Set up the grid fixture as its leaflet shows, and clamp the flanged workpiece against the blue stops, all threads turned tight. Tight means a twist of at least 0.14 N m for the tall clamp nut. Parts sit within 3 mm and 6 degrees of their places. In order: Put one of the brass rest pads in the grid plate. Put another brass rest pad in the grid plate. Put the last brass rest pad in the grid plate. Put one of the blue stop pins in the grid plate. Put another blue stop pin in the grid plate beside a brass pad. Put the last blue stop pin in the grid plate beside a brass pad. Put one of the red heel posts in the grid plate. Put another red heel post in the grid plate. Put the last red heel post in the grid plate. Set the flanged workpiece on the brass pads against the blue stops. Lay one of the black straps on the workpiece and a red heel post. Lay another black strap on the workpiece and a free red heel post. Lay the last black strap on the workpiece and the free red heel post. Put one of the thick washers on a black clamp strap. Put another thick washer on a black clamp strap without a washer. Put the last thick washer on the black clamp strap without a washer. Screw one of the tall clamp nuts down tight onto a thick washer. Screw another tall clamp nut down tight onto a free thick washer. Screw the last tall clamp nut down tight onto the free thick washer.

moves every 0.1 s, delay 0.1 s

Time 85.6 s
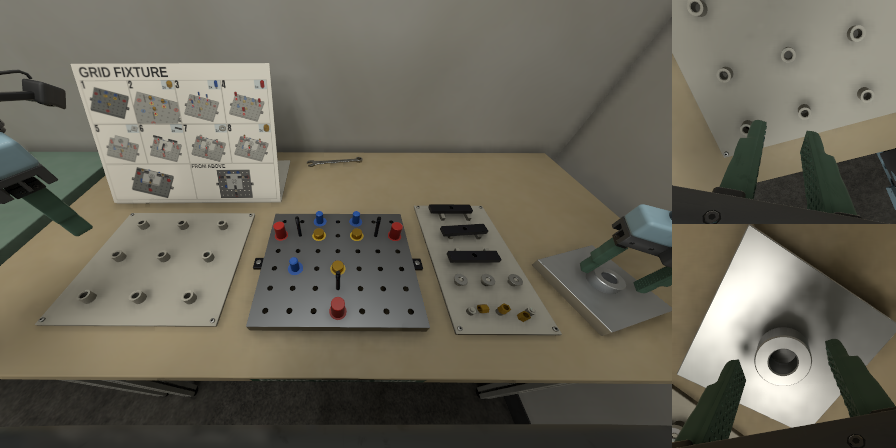C548 R620586300500600500586500449064e644520227 L408557306500600500587500450029e361528251 E500548

R500510500
R500506500
hold
hold
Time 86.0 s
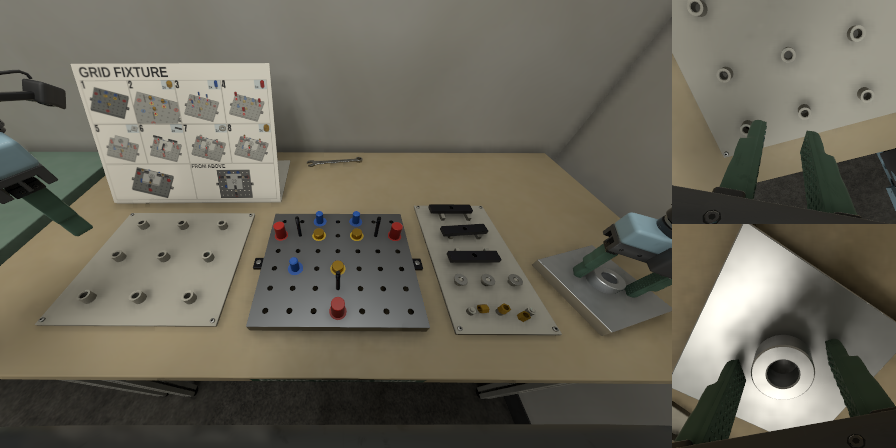C548 R620589300500600500586500449064e644521228 L408557306500600500587500450029e361528251 E500548

R500500500500500500464
hold
hold
hold
R500498500
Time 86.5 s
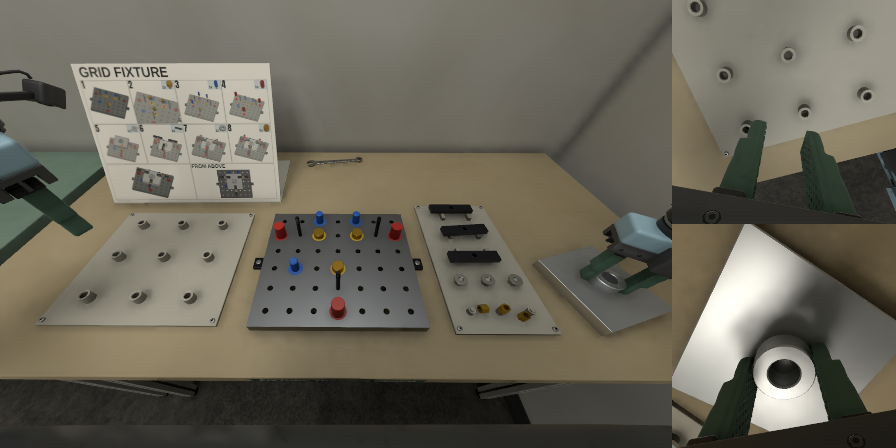C548 R620589300500600500586500449042e644521228 L408557306500600500587500450029e361528251 E500548

R500492500
R500483500
R500470501
R499458501
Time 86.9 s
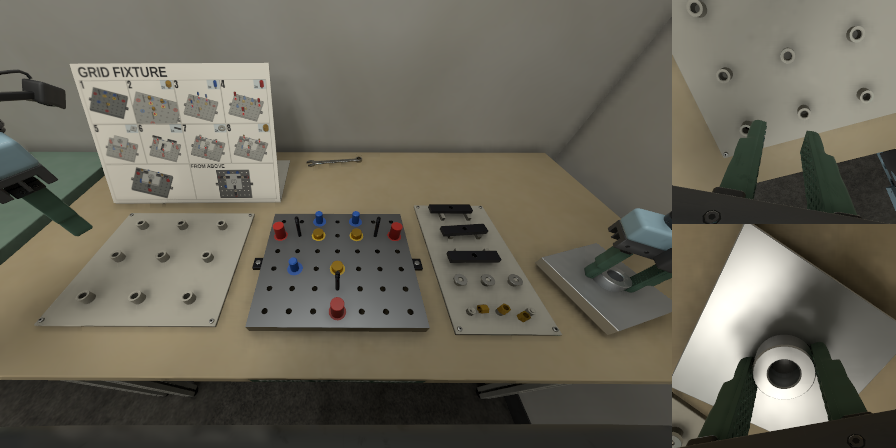C548 R620586300500600499586500449042e644521227 L408557306500600500587500450029e361528251 E500548

R499451501
R500448500
R500449500
R500452500
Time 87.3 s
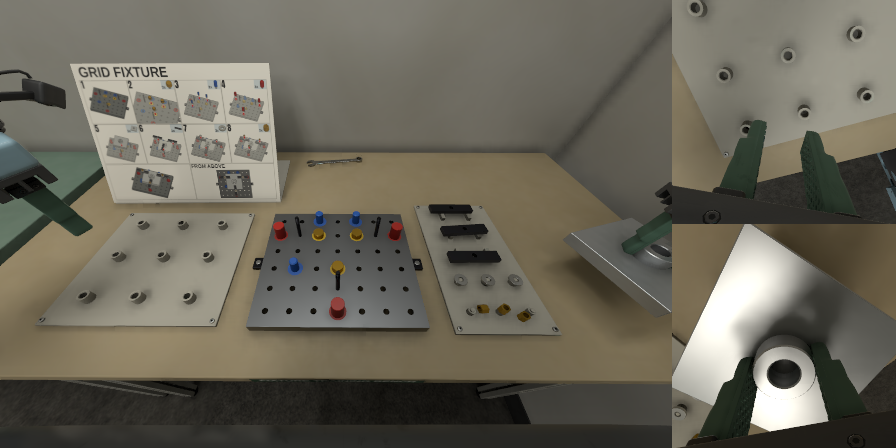C548 R620566300500600500586500449042e642513226 L408557306500600500587500450029e361528251 E500548

R500463500
R500474500
R499486500
R500493500
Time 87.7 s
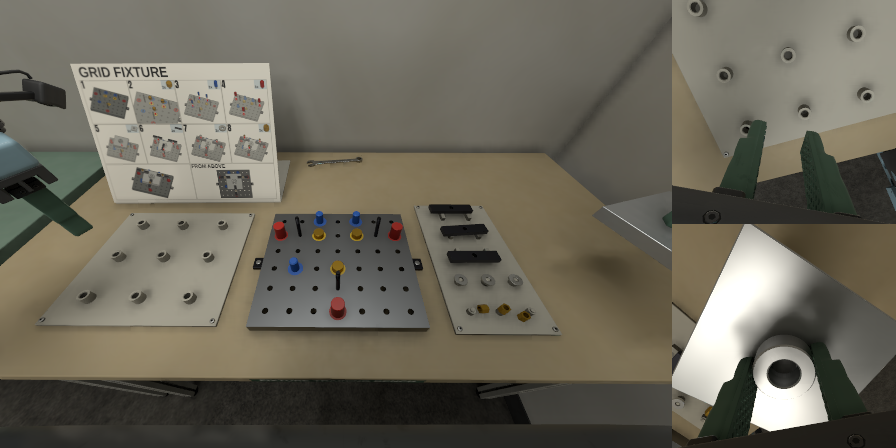C548 R620553300500600500586500449042e639506226 L408557306500600500587500450029e361528251 E500548

hold
hold
R497502487
R495508475
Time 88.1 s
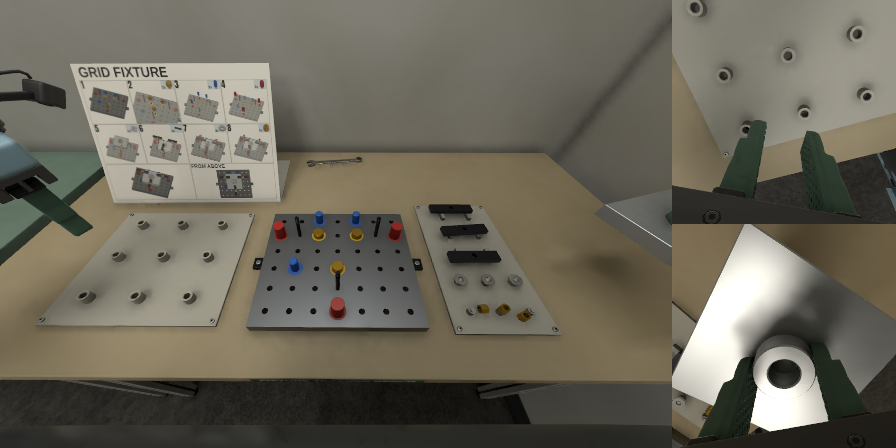C548 R620553300500600500586500449042e639505226 L408557306500600500587500450029e361528251 E500548

R494508475
R496505481e510533492
R496504484e510540497
R495504485500499500500e507530494
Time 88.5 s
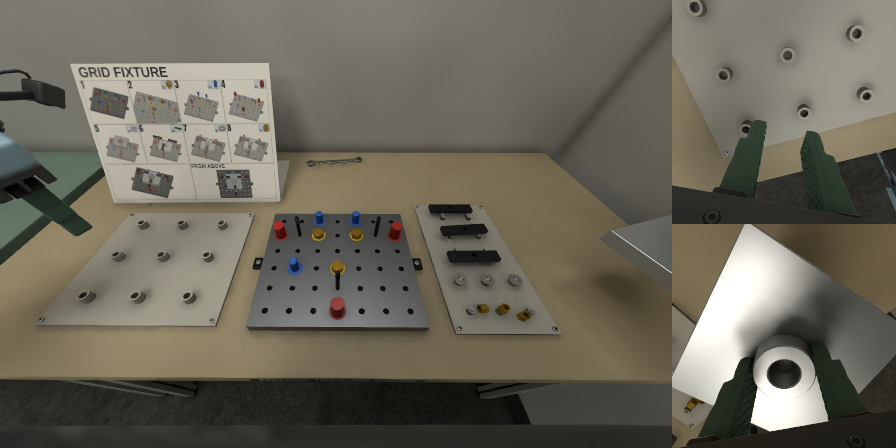C548 R619557290500600500586500448042e644518220 L408557306500600500587500450029e361528251 E500548

R496503485
R496503484
R488507479
R474512474499501500500e496484478
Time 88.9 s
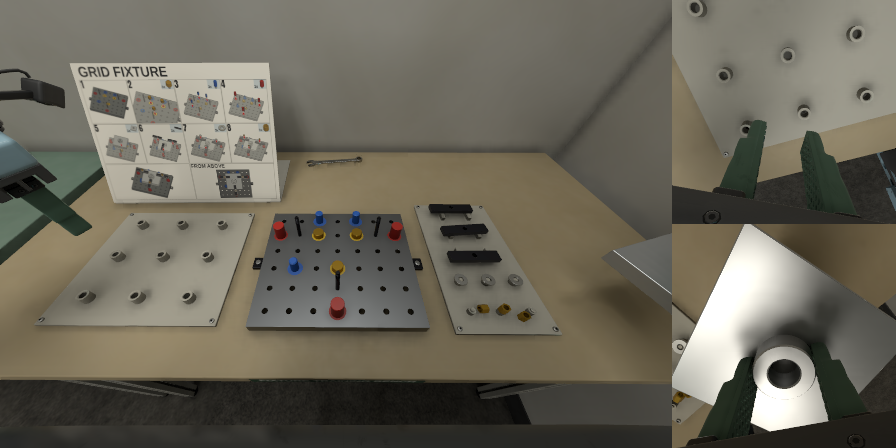C548 R616560284500600500586500449042e645523215 L408557306500600500587500450029e361528251 E500548

R468511478499502500500e499496491
R472504491
R477499503500501500500
R480498507500501500500
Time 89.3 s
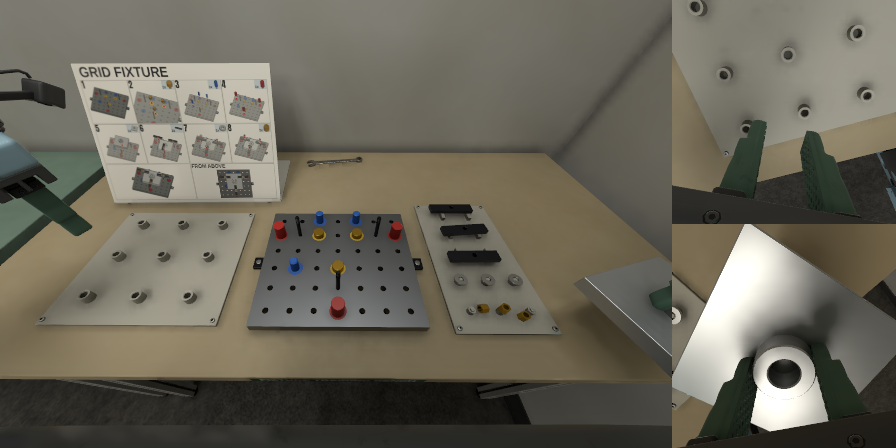C548 R605565278500600500585500447042e644521212 L408557306500600500587500450029e361528251 E500548

R481498506500502501500e504555539
R481498505e498561548
R481498506500501500500e495537540
R481496507e494514532
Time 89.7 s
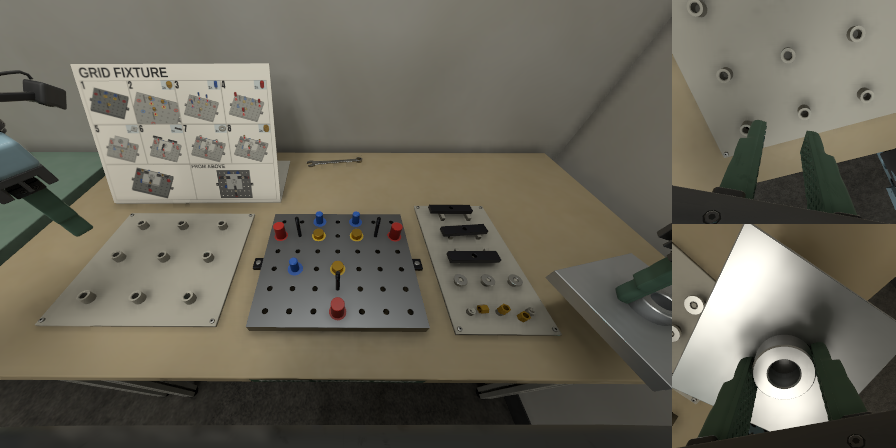C548 R597566280499600499584500445042e646540227 L408557306500600500587500450029e361528251 E500548

R482495507501501499500e495505525
R484497506e495502521
R484497505e494501521
R484496505500501501500e493500520
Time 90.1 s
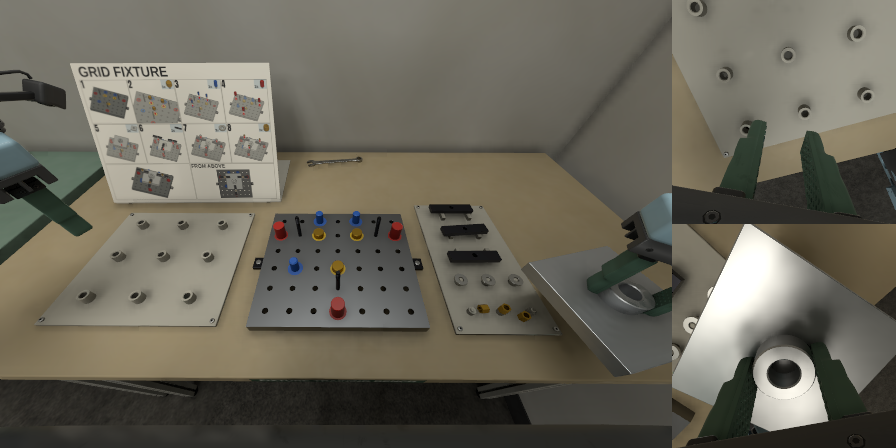C548 R589565283501600500583500444042e643544239 L408557306500600500587500450029e361528251 E500548

R474497509500502501500e489501531
R460497516500502500500e479499549
R449497520500502500500e471494558
R447496521500503500500e469486553
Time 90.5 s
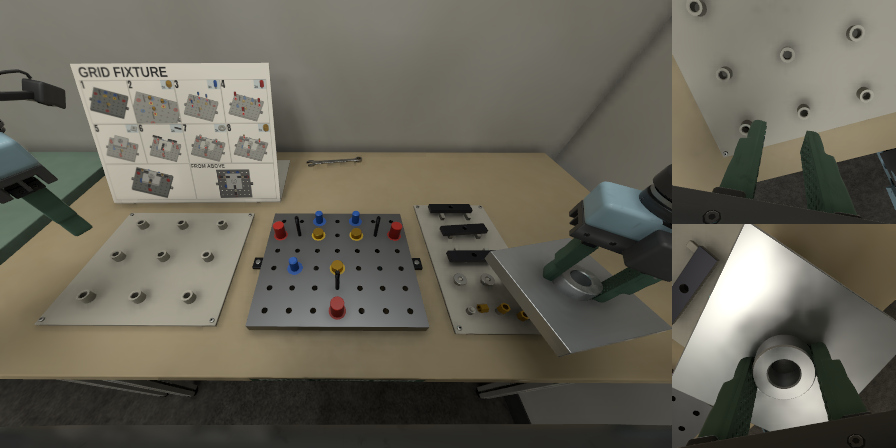C548 R576566289500600500581500442042e638545253 L408557306500600500587500450029e361528251 E500548

R447497519500503500500e468480547
R448496519501503501500e467474540
R448496520501503501500e464470536
R447496521500504501500e461465533
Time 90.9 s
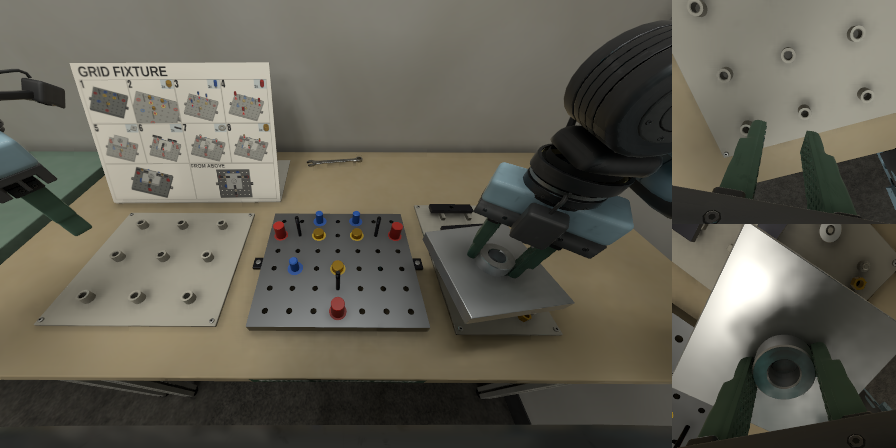C548 R553565297500600500578500438042e624537274 L408557306500600500587500450029e361528251 E500548

R447496520500504500500e459473530
R448496520501503501500e454484529
R447497520501503501500e452492527
R447497521500503501500e449493524
